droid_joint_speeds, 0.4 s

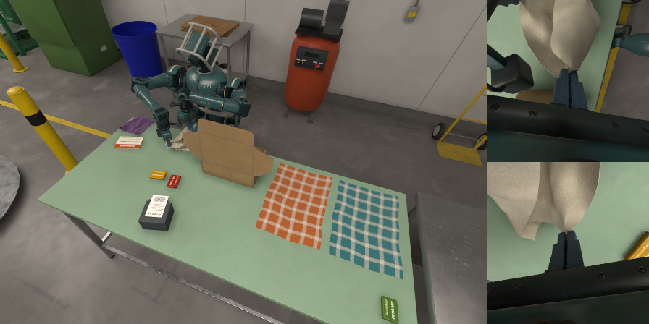R joints 109 9 -104 72 -69 85 106, 511 -10 891, 0 0 -100, 72 69 0, 2. L joints 109 29 -83 99 109 -103 -29, 421 92 978, 1 1 -100, -98 20 0, 2. Torso joints 246. Base. Camera 1314 737 1857, -64 -23 -74, -36 93 2

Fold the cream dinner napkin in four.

[0.25, 0.23, 0.06, 0.24, 0.14, 0.15, 0.38, 0.99, 0.21, -0.01, -0.10, -0.08, 0.17, 0.00, 0.55, 0.99, -0.001, 0.000, 0.000, 0.000]
